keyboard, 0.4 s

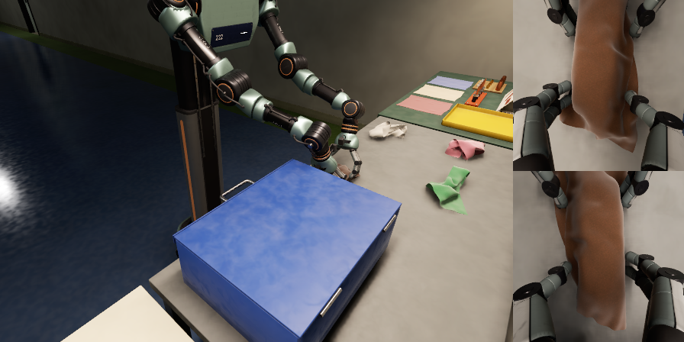R 261 616 891, 32 92 24, 78 -11 -62, 77, tips 0 -48 146, 12 46 147, -12 46 147. L 324 617 973, -15 92 -37, -80 11 59, 76, tips 0 47 145, 12 -46 147, -12 -46 146. Base. Camera 1458, 0 54 84, 100 0 0

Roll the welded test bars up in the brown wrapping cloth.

R> x14 thumb 0 7 0 index 0 -8 0 middle 0 -8 0 L> x13 thumb 0 -8 0 index 0 9 0 middle 0 8 0
